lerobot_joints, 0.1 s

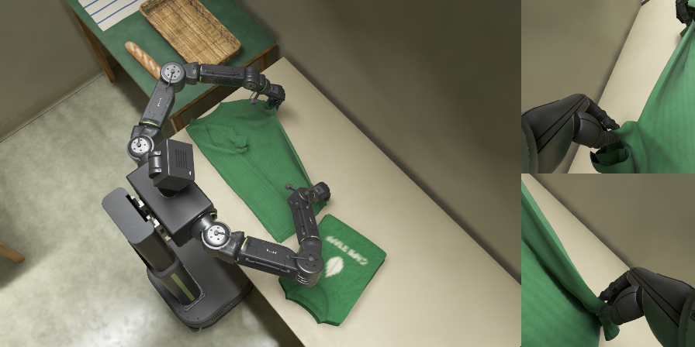R joints 84 62 -107 119 29 -57 82, 522 -239 60, 12 0 -99, 99 -2 12, 0, tips 13 29 105, 23 41 105, 4 42 107, -11 38 102, -23 40 92. L joints 95 39 -104 81 95 -42 1, 631 145 134, 0 0 -100, -76 65 0, 0, tips 12 -31 106, 22 -40 105, 2 -41 107, -11 -38 102, -23 -40 92. Torso joints 689. Base. Camera -84 -728 2030, 23 33 -92, 77 -64 -4
{"right_j1.pos": 83.7, "right_j2.pos": 62.2, "right_j3.pos": -107.2, "right_j4.pos": 118.5, "right_j5.pos": 29.2, "right_j6.pos": -56.5, "right_j7.pos": 82.0, "right_grip.pos": 0, "right_thumb_x.pos": 13.4, "right_thumb_y.pos": 29.2, "right_thumb_z.pos": 105.1, "right_index_x.pos": 22.6, "right_index_y.pos": 40.7, "right_index_z.pos": 105.1, "right_middle_x.pos": 4.5, "right_middle_y.pos": 42.1, "right_middle_z.pos": 107.2, "right_ring_x.pos": -10.7, "right_ring_y.pos": 38.3, "right_ring_z.pos": 102.5, "right_little_x.pos": -23.3, "right_little_y.pos": 40.3, "right_little_z.pos": 92.2, "left_j1.pos": 94.6, "left_j2.pos": 39.3, "left_j3.pos": -104.3, "left_j4.pos": 80.9, "left_j5.pos": 94.9, "left_j6.pos": -42.2, "left_j7.pos": 0.7, "left_grip.pos": 0, "left_thumb_x.pos": 11.6, "left_thumb_y.pos": -30.8, "left_thumb_z.pos": 105.6, "left_index_x.pos": 21.5, "left_index_y.pos": -40.3, "left_index_z.pos": 104.9, "left_middle_x.pos": 1.6, "left_middle_y.pos": -40.8, "left_middle_z.pos": 106.8, "left_ring_x.pos": -10.6, "left_ring_y.pos": -37.8, "left_ring_z.pos": 102.4, "left_little_x.pos": -23.3, "left_little_y.pos": -39.8, "left_little_z.pos": 91.7, "t1.pos": 689.5, "forward.pos": 0.0, "left.pos": 0.0, "turn_left.pos": 0.0}

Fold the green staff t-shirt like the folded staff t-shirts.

{"right_j1.pos": 80.4, "right_j2.pos": 62.4, "right_j3.pos": -107.5, "right_j4.pos": 118.6, "right_j5.pos": 23.1, "right_j6.pos": -55.0, "right_j7.pos": 85.0, "right_grip.pos": 0, "right_thumb_x.pos": 14.5, "right_thumb_y.pos": 50.7, "right_thumb_z.pos": 96.4, "right_index_x.pos": 15.9, "right_index_y.pos": 29.5, "right_index_z.pos": 99.6, "right_middle_x.pos": 4.3, "right_middle_y.pos": 33.5, "right_middle_z.pos": 102.8, "right_ring_x.pos": -10.6, "right_ring_y.pos": 38.2, "right_ring_z.pos": 102.4, "right_little_x.pos": -23.2, "right_little_y.pos": 40.2, "right_little_z.pos": 92.2, "left_j1.pos": 95.4, "left_j2.pos": 39.9, "left_j3.pos": -104.9, "left_j4.pos": 82.6, "left_j5.pos": 93.4, "left_j6.pos": -42.2, "left_j7.pos": 3.5, "left_grip.pos": 0, "left_thumb_x.pos": 14.3, "left_thumb_y.pos": -53.9, "left_thumb_z.pos": 96.6, "left_index_x.pos": 16.6, "left_index_y.pos": -30.0, "left_index_z.pos": 100.8, "left_middle_x.pos": 3.9, "left_middle_y.pos": -32.6, "left_middle_z.pos": 102.5, "left_ring_x.pos": -10.6, "left_ring_y.pos": -37.7, "left_ring_z.pos": 102.4, "left_little_x.pos": -23.2, "left_little_y.pos": -39.7, "left_little_z.pos": 91.7, "t1.pos": 689.5, "forward.pos": -0.1, "left.pos": 0.0, "turn_left.pos": 0.0}
